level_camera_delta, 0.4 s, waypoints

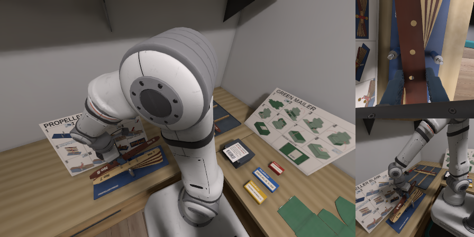R -263 518 254, 10 99 8, 61 0 -79, 33. Base. Camera 660, 0 71 70, 100 0 0

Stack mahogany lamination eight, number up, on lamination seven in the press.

R483525488499507500467 B501500500
